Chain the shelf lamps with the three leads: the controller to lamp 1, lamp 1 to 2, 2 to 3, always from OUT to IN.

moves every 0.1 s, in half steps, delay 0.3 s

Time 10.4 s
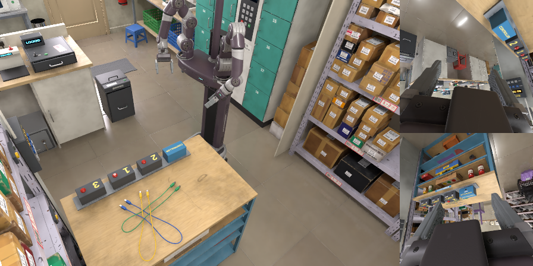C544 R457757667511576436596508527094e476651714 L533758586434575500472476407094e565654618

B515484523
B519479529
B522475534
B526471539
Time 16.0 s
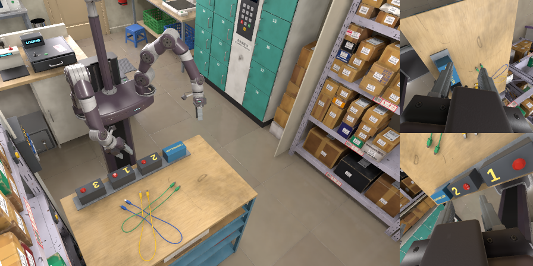C544 R424778489539589524414545474050e383667506 L522766557512589456507455411050e475659593

R522526477476440493500 L534506482507534476500
R521526476476440493500 L534508482508534477500
R519526477477440495500 L534508482509534476500
R521526478479440493500 L532508481509534476500
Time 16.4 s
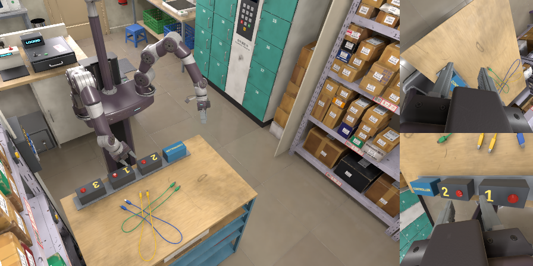C544 R429784483531592523442538428050e388673503 L530768552518589458474463411050e478662590

R522526477479438493500 L534506480509534476500
R522526477479438493500 L535506481509534476500
R521524476480440495500 L534508482509534476500
R521524476480440495500 L532506481509534476500
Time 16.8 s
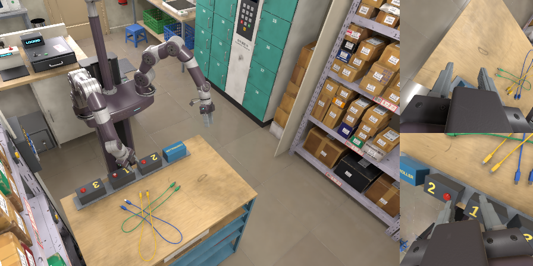C544 R434790478524595522482526405050e394680500 L538770548523589459446477419050e481666587

R521526476480438495500 L529506484508530477500
R521526476480438495500 L527506484508528480500
R522526477482438496500 L520502488507522484500
R522526477482438496500 L514500491505516489500
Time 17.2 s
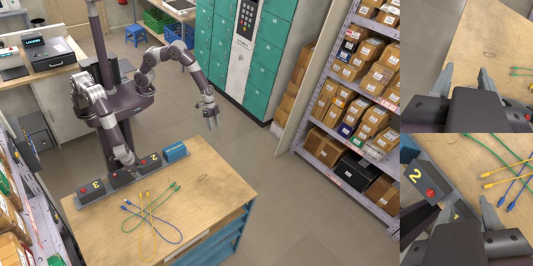C544 R439795474519596518521514403050e399686498 L544772544527587460428490431050e484671585

R521528476482436496500
R519528477483436497500 L500498500500502497500
R517530480484438499500
R515532481484438499500
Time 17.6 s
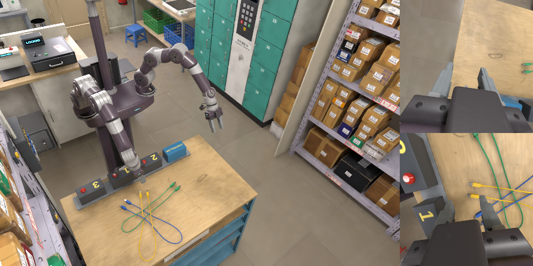C544 R444801468514598513563502422050e404693496 L548773542529587460419499441050e486673583

R514536483484436499500
R511538486486436500500
R503538491487436504500
R499538496489436506500
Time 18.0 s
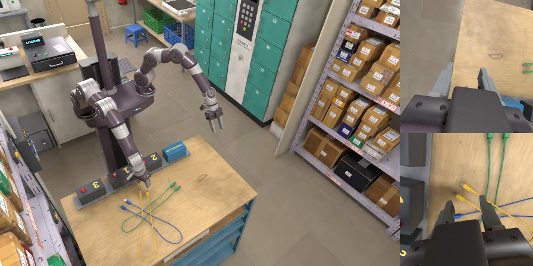C544 R448808464509599508591495459050e409702495 L548773542530587460419500441050e486673583

R497538497490438504500
R496536499493442504500
R496526499494454503500
R497516500496470501500
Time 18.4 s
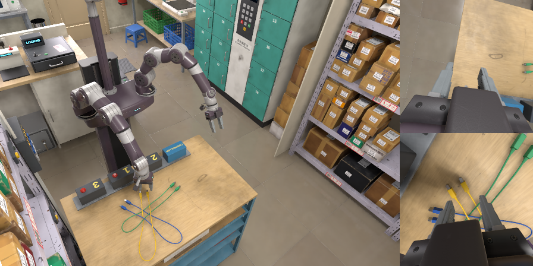C544 R449818462502600502599498511050e412710495 L548773542530587460420500441050e486673583

R496508501497486500500
hold
R497498500500500500500
hold
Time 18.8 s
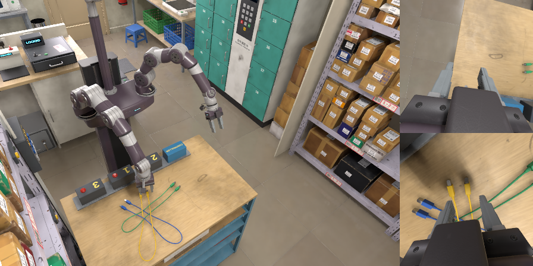C544 R448821462500600500596500530050e413713495 L548773542529587460420500441050e486673583

hold
L497498500
hold
R496498501 L496496501
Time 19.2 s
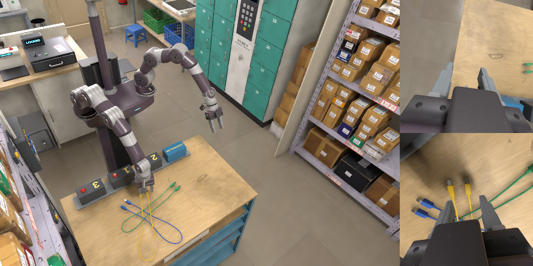C544 R448821462500600500596500530050e413713495 L548773542529587460420500441050e486673583

L493496502
R496498501
hold
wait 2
R496514521500502500474
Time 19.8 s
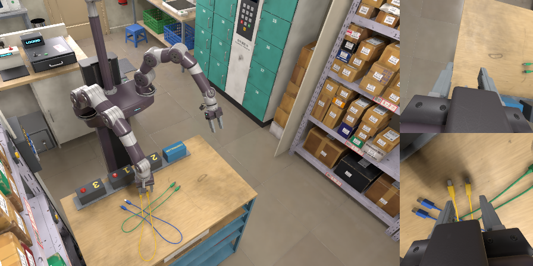C544 R448821462500600500596500530050e413713495 L548772542530587460420500441050e485673583

R494530541500506500500
R492538548500508500500
R492536545499506499500
R493534533499504499500
R495530517500504500500
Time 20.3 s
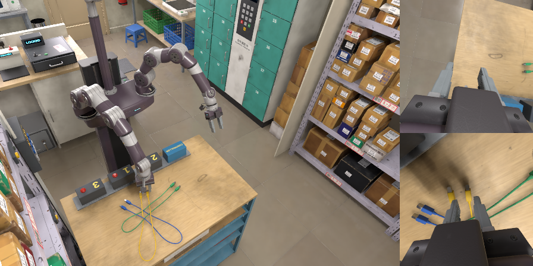C544 R448825468500600500596500527024e415715498 L548772542529587460420500441050e485673583

R496526507
R497520503
R497512500
hold
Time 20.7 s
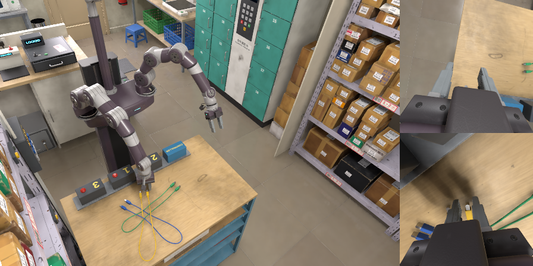C544 R447833473500600500597500524024e416719499 L548772542529587459420500441050e485673583

R497500500
hold
R497500500500500500476
hold
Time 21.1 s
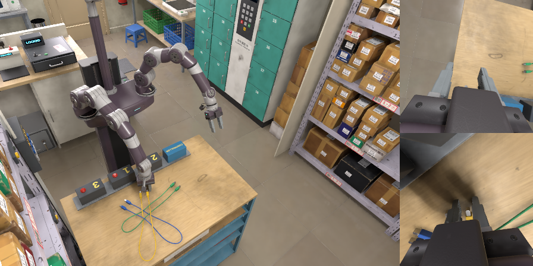C544 R447835474500600500597500524024e416721499 L548772542530587459420500441050e485673583

R497500500
hold
R497496500
R497474500
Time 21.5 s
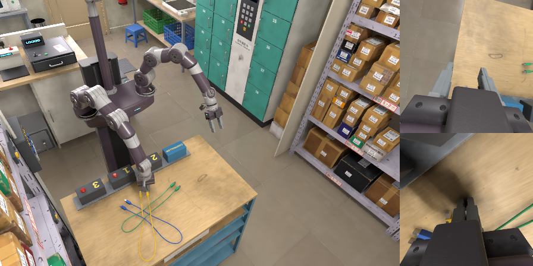C544 R447835474500600500597500524007e416721499 L548772542529587459420500441050e485673583

R499448499
R499424496500502497500
R498408493501508496500
R503390483500520492500
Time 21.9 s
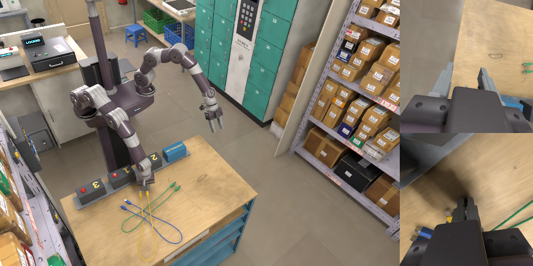C544 R447828473500600500597500524007e415716500 L548773542529587460420500441050e485673583

R505378474500530483500
R508374469500538477500
R507372467500544475500
R507370467501548470500
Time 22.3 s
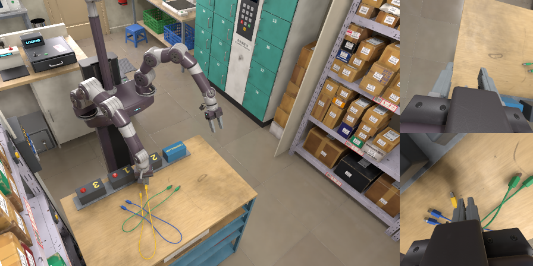C544 R448808470508600498599492511007e410698501 L548773542529587459420500441050e485673583

R508370469501552467500
R509370467502552466500
R508368469502554463500
R508368472501552462500
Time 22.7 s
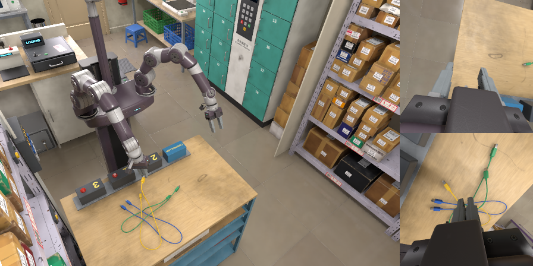C544 R450782464527596492593472478007e399679505 L548772542529587460420500441050e485673583

R507370473501552462500
R505374474502550460500
R505374474502550458500
R504372476503548456500
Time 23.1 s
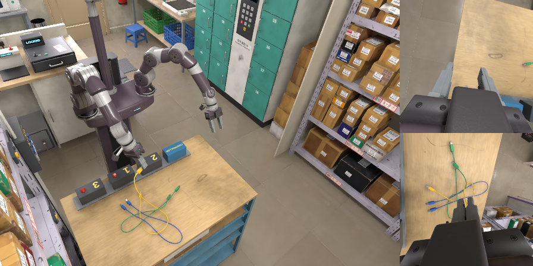C544 R452754457547586479567449446007e387666514 L548772542529587460420500441050e485673583

R504372479503546456500
R502372480503546456500
R501372479503546453500
R501370479505542452500
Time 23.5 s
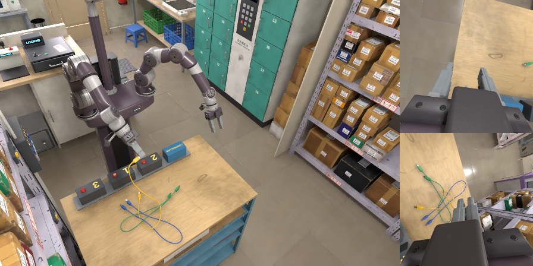C544 R453727452561569461526436428007e377658523 L548772542529587460420500441050e485673583

R500370480506540450500
R498370482506540450500
R498370484506538450500
R498374487506534450500
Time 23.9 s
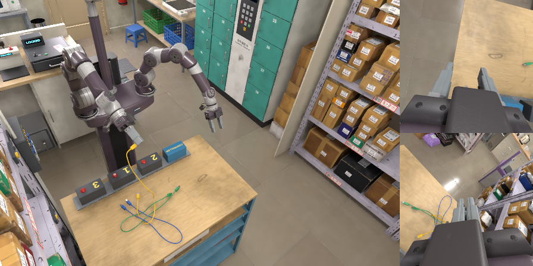C544 R454700448567548443480438424007e371653531 L548772542529587460420500441050e485673583

R498376487508532449500
R497376492509530450500
R497380494509526453500
R496384496509522453500
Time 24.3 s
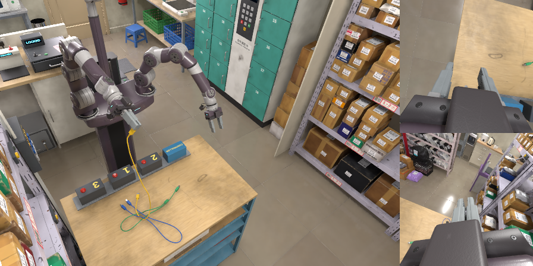C544 R453674445564528428441458431007e369646536 L548772542530587460420500441050e485673583

R494384497510520452500
R494386500510518452500
R494388500512516453500
R496388499510514452500
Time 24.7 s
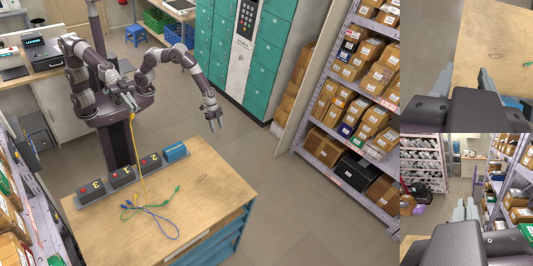C544 R453651444558513419420487441007e368644537 L548773542530587460420500441050e485673583

R496394499509514453500
R496410499508510460500
R494428500507506467500
R494458500504504482500
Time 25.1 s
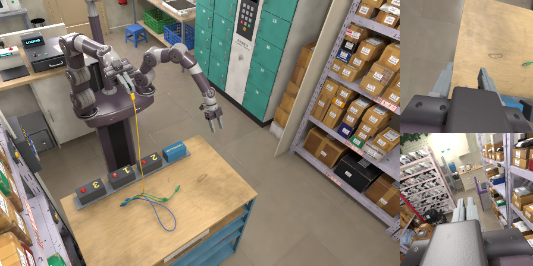C544 R453626444550500414416524451007e371644536 L548772542530587460420500441050e485673583

hold
hold
hold
hold
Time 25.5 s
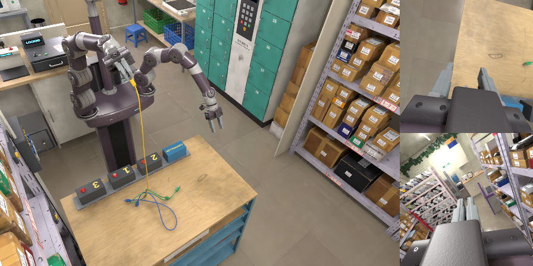C544 R452619443548497412418534454007e373645534 L548773542530587460420500441050e485673583

hold
hold
hold
hold
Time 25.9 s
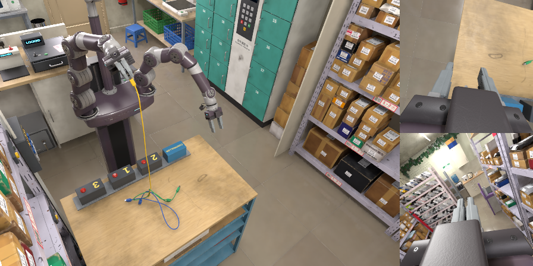C544 R452619443548497412418534454007e373645534 L548772542530587460420500441050e485673583

R492462509491498489500
R486426517483498480500
R483404523480498475500
R482398524478498473500
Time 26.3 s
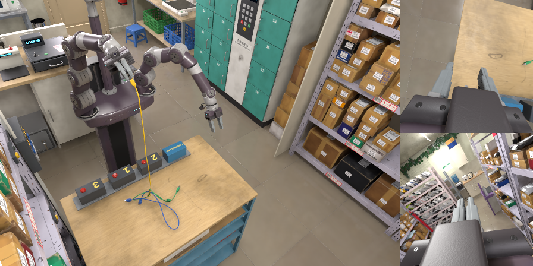C544 R452617444548494413419535453007e373645534 L548773542529587460420500441050e485673583

R482394524477498472500
R479392524474498472500
R481392526474498472500
R481394526475498471500
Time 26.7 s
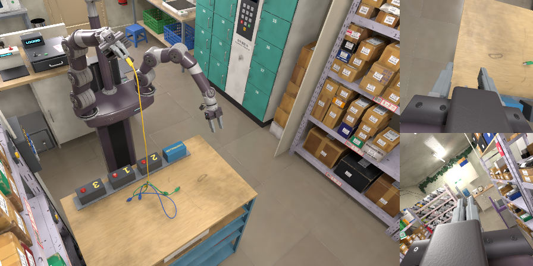C544 R449597449546473416427542446007e374645534 L548772542530587459420500441050e485673583

R482408522478498473500
R485426519483498480500
R489454512488500489500
hold
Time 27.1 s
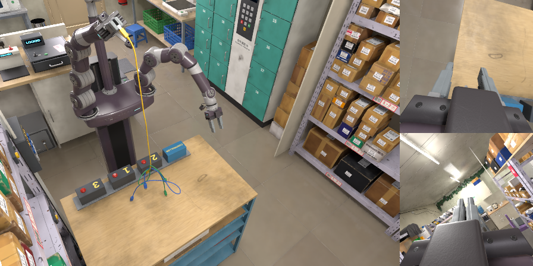C544 R446574454540449423437545437007e379647531 L548772542530587460420500441050e485673583

hold
hold
hold
hold
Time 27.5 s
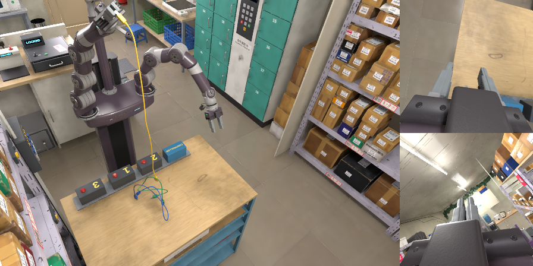C544 R445571455538446425438545436007e381648529 L548773542529587460420500441050e485673583

hold
hold
hold
hold
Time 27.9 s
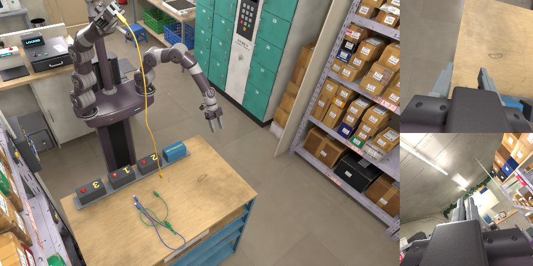C544 R445571455538446425438545436007e381648529 L548772542529587460420500441050e485673583

hold
hold
hold
hold
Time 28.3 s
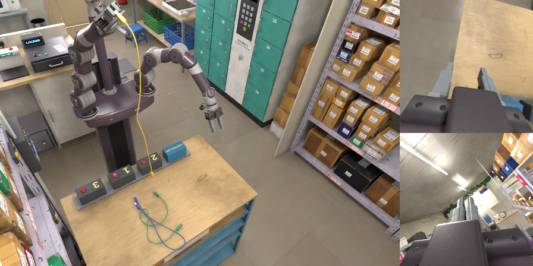C544 R445571455538446425438545436007e381648529 L548773542529587460420500441050e485673583

hold
hold
hold
hold
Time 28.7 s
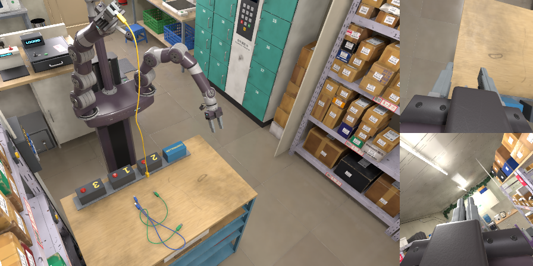C544 R445571455538446425438545436007e381648529 L548773542529587460420500441050e485673583

hold
hold
hold
hold
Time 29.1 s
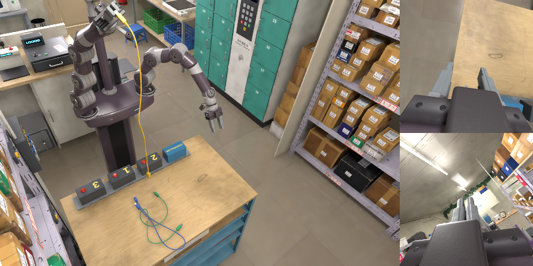C544 R445571455538446425438545436007e381648529 L548773542529587460420500441050e485673583

hold
hold
hold
hold
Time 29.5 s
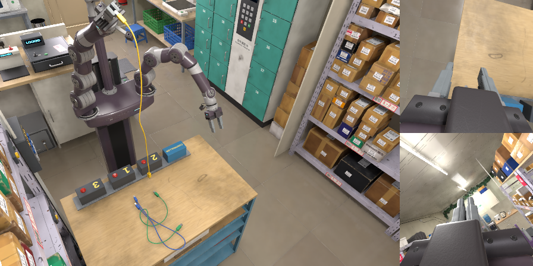C544 R445571455538446425438545436007e381648529 L548772542529587460420500441050e485673583

hold
hold
hold
hold
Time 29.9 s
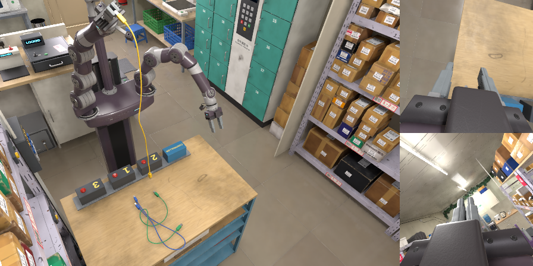C544 R445571455538446425438545436007e381648529 L548772542529587460420500441050e485673583

hold
hold
hold
hold
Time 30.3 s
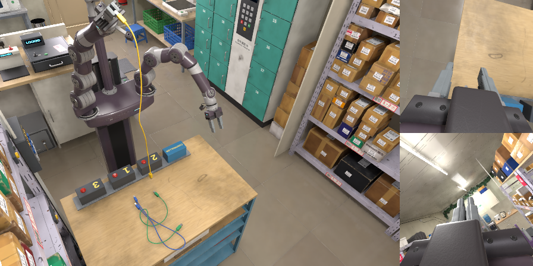C544 R445571455538446425438545436007e381648529 L548773542529587460420500441050e485673583

hold
hold
hold
hold
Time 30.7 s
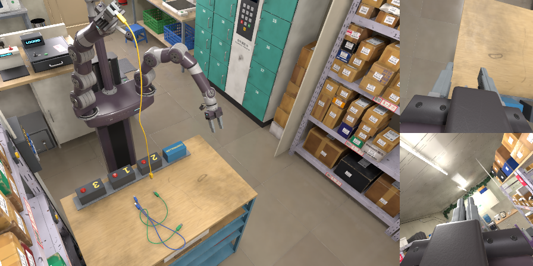C544 R445571455538446425438545436007e381648529 L548772542529587460420500441050e485673583

hold
hold
hold
hold
hold
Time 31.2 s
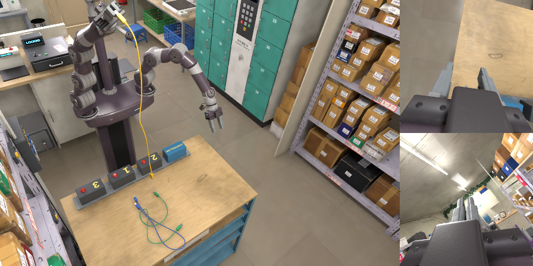C544 R445571455538446425438545436007e381648529 L548772542529587460420500441050e485673583

hold
hold
hold
hold
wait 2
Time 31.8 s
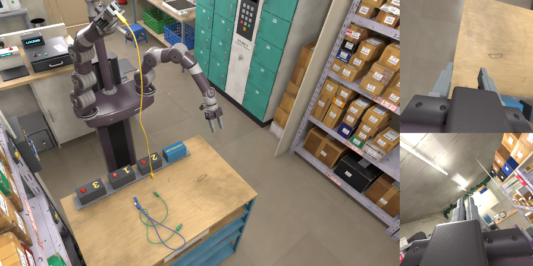C544 R445571455538446425438545436007e381648529 L548772542529587460420500441050e485673583

hold
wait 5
R517516520504494501500
R540536539507490504500
R553548551509486506500
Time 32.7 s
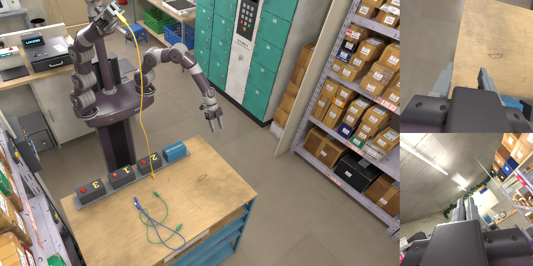C544 R445571455538446425438545436007e381648529 L548772542529587460420500441050e485673583

R556552554509486506500
R557554553509486506500
R559554551509484506500
R557552550507484504500
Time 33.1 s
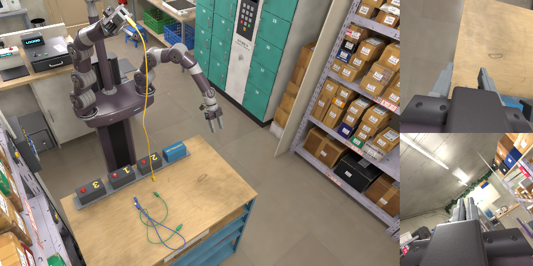C544 R454578463545450426442547434007e379646535 L548772542529587460420500441050e485673583

R556550551506484503500
R556550554504486504500
R558550556503484503500
R556550554501484501500
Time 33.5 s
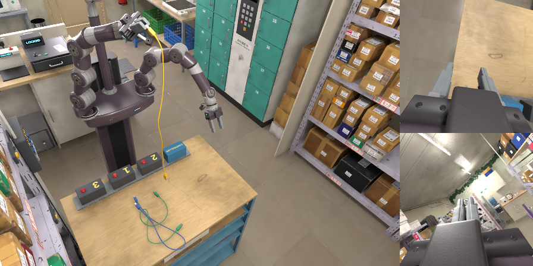C544 R468590474554456428447549431007e378646538 L548773542529587460420500441050e485673583

R556550551501484501500
R556548551501486501500
R557550553501486501500
R556548554500484500500
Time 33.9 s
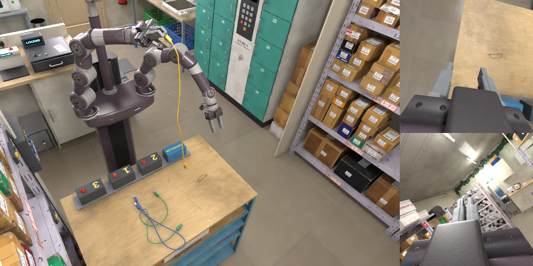C544 R482602486563459434455550426007e381646540 L548773542529587460420500441050e485673583

R555548556499484499500
R555550556499484499500
R556548554497484500500
R555548553499484501500
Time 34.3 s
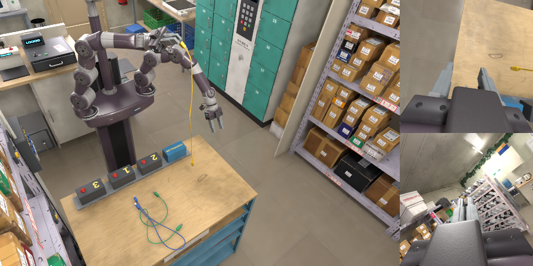C544 R494612496569460440462550422007e387648541 L548773542529587460420500441050e485673583

R552552550499486501500
R539562540501488501500
R523572528503490503500
R500574508504492504500 L497496500
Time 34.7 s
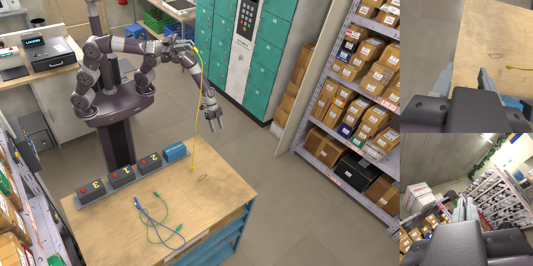C544 R506623507576460448470549418007e395651543 L548773542530587460420500441050e485673583

R480574492504496504500
R467570479504498504500
R464568474507500504500
R460566470509502506500
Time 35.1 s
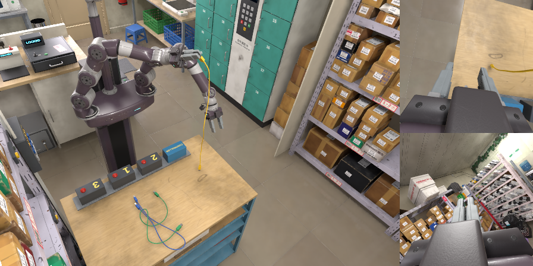C544 R511638512580462453475550417007e395651543 L548772542529587459420500441050e485673583

R454566467509502506500
R447566463507502504500
R440564459509504503500
R433560454509504503500
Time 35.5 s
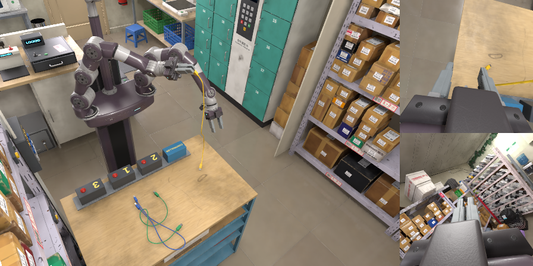C544 R504653506581467452473553419007e391650541 L548772542529587459420500441050e485673583

R426556450510504501500
R420554445510506501500
R416550441511508503500
R411548439511508503500
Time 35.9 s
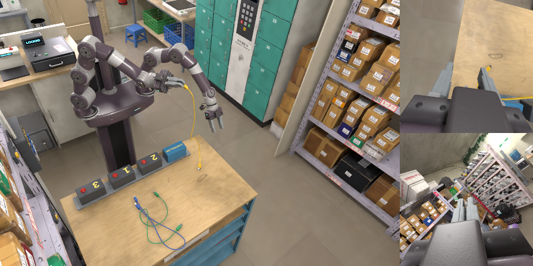C544 R492667498582472449471557423007e385648539 L548772542529587459420500441050e485673583

R408546439511510500500
R410546438511510500500e473502491
R411548439513510501500e474506492
R410548438513512501500
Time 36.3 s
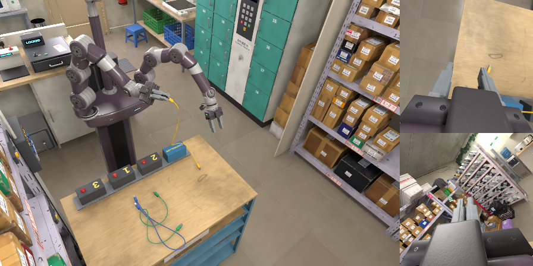C544 R475678486580478444468562429007e378647537 L548772542529587459420500441050e486673583

R408546439513514501500
R408546439513514501500
R410548438516516501500
R410548438516516501500
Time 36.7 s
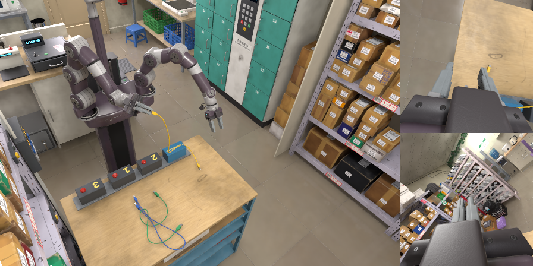C544 R457689474576483438463568437007e373648536 L548772542529587459420500441050e485673583

R410548438514516503500
R407548438514518503500
R407550438516518501500
R407550438517518503500
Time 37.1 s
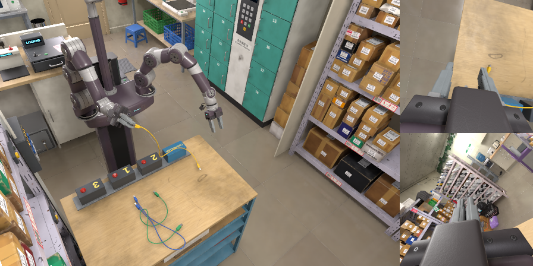C544 R439699462570491430457574448007e371648532 L548772542529587459420500441050e485673583

R408550439517518503500
R408550439516518501500
R410548441516516501500
R421540449513514501500
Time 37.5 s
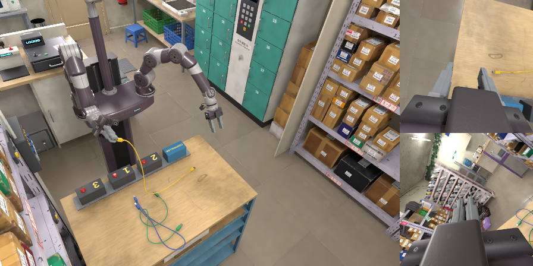C544 R418711448561502421450579464007e369650524 L548772542529587459420500441050e485673583

R437530461510512501500
R463516478
hold
hold
